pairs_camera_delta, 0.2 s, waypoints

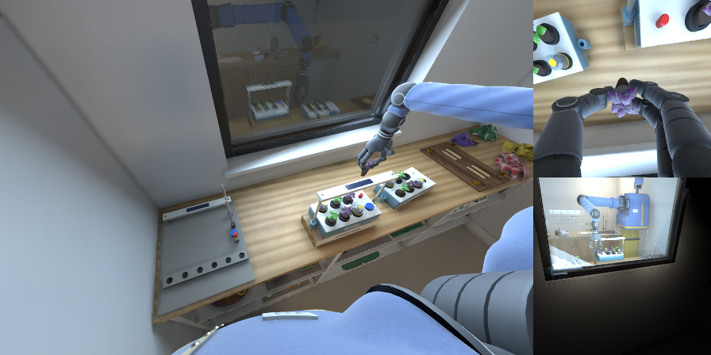R 516 -60 947, 0 68 73, -99 10 -9, 20, tips 0 -23 177, 15 20 179, -15 20 178. Base. Camera 885, -1 -68 -74

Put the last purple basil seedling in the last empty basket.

position x=+63 y=-13 z=+6 rotation rx=+0.5 ry=+5.7 rz=+5.6 grip=-14 thumb thumb_x=+0 thumb_y=+6 thumb_z=-2 index index_x=+0 index_y=-6 index_z=-2 middle middle_x=+0 middle_y=-3 middle_z=-1 | base forward=+0 left=+0 turn_left=+0.0
